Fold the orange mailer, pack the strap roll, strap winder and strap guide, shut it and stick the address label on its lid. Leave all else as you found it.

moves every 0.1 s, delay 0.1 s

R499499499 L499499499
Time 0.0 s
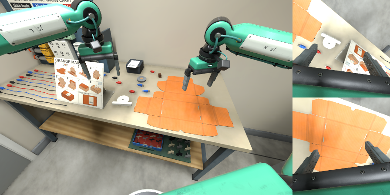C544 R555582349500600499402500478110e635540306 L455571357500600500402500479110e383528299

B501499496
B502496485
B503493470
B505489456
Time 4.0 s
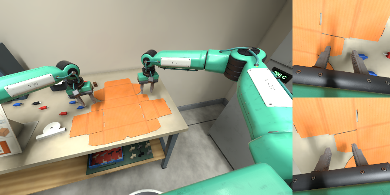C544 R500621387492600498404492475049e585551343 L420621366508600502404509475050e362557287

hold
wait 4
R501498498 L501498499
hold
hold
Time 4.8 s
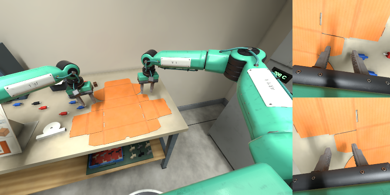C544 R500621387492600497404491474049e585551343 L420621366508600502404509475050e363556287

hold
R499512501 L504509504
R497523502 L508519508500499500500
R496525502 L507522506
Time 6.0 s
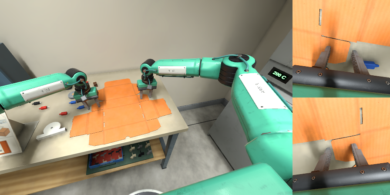C544 R499633388492600498404492474049e582557344 L422632369508600502404508474050e366562292

R492499497 L509500502
R493498497 L508499502
R496495498 L505496501
R496491498 L505491500501501498500
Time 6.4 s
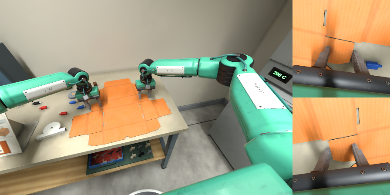C544 R497633387493600498404493475051e580557344 L424632369507600502404507473051e367562292

R495486497500500503500 L505486500502501497500
R494484496499499506500 L506484500502500495500
R493483496498499509500 L508483501502500491500
R491483496497500511500 L510482501503500488500
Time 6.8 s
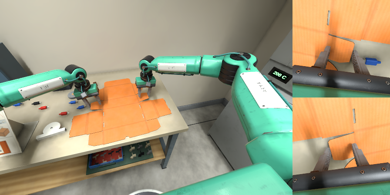C544 R496628387489599497404488474051e582556344 L425627369511599503404512474052e366560291

R489483496496500513500 L512483502504500487500e493501493
R487483495496499515500 L513484502504500486500
R486485495496500515500 L516485503504500485500
R484487494496500515500e507508498 L517487504504500485500
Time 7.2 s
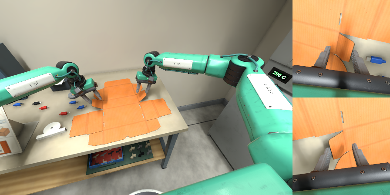C544 R493620387471595493408470475050e587557343 L429619371529595508408530475051e362560288

R483490494495500515500 L518490504504500485500
R482493493495499514500 L519493504504500486500
R481496493496499513500 L520496505504500486500
R480500493497500512500 L522500505504500488500
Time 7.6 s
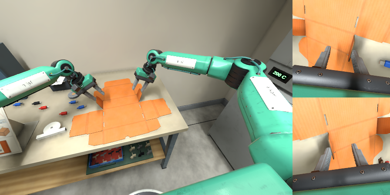C544 R486614385452587487416451477048e590560342 L435613373547587513416549477049e360564286

R479505493498500508500 L521506505502500492500
R480510493499500503497 L521511505500501497496
R481512494500500499500 L519512505500500501500
R485512494501500496490 L516512503500500504485
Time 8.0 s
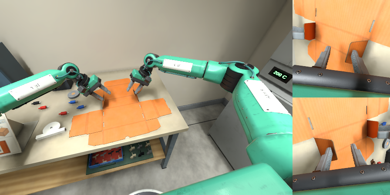C544 R477617382446583485420444479045e588564342 L445615374555583514420556478045e363569287

R488517494503500493500 L513516501498500508500
R491521496504500489500 L510521502497500511500
R492523497504500486500 L509524502497500513500e522493521
R494523498504500486500 L506523501496500514500
